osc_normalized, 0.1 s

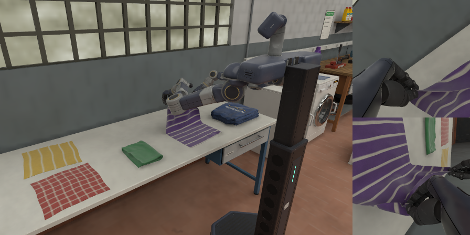R 687 -111 998, 62 0 -79, -30 93 -23, 0, tips 15 48 121, 16 59 126, 3 55 124, -13 51 122, -28 53 109. L 697 133 1032, 26 0 -97, -97 0 -26, 0, tips 14 -41 125, 21 -51 126, 4 -49 124, -12 -47 122, -28 -49 109. Base. Camera -591 1082 1611, 72 -57 -40, -62 -79 0

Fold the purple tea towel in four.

[-0.005, -0.001, -0.001, -0.002, 0.007, 0.000, 1.00, 0.000, 0.000, 0.000, 0.000, 0.000, 0.000, 0.000, 0.000, 0.000, 0.000, 0.000, 0.000, 0.000, 0.000, 0.000, -0.006, 0.000, -0.001, 0.000, 0.000, 0.000, 1.00, 0.000, 0.000, 0.000, 0.000, 0.000, 0.000, 0.000, 0.000, 0.000, 0.000, 0.000, 0.000, 0.000, 0.000, 0.000, 0.000, 0.000, 0.000]
